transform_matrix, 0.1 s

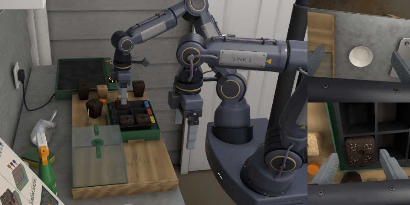R 473 -288 135, 0 0 -100, 0 100 0, 68. L 376 215 289, 0 0 -100, 0 100 0, 110. Camera 640 1012 822, -19 -86 -48, -98 20 4
right matrix: -1.000 0.003 0.004 0.473 0.003 1.000 -0.003 -0.288 -0.004 -0.003 -1.000 0.135; gripper: 0.068
left matrix: -1.000 0.000 -0.002 0.376 0.000 1.000 0.001 0.215 0.002 0.001 -1.000 0.289; gripper: 0.110

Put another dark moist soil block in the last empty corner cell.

right matrix: -1.000 0.005 0.004 0.458 0.005 1.000 -0.003 -0.317 -0.004 -0.003 -1.000 0.159
left matrix: -1.000 0.000 -0.001 0.375 0.000 1.000 0.001 0.215 0.001 0.001 -1.000 0.289
